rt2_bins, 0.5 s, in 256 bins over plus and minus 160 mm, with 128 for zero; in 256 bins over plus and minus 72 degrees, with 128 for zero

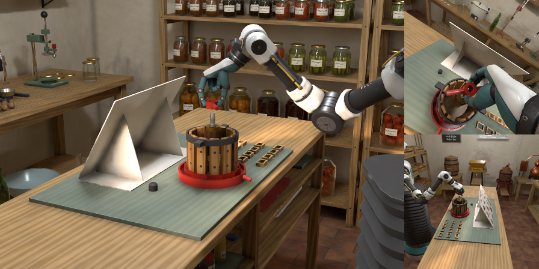R 531 -421 250, 7 20 -98, 95 -32 0, 27, tips 15 27 124, 23 69 125, 6 69 125, -10 43 56, -22 42 51. Base. Camera 483 1191 639, 5 -96 -29, -100 -5 0

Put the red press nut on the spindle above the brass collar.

0 127 125 114 128 128 131 224 128 128 128 128 128 128 128 128 128 128 128 128 128 128 128 128 128 128
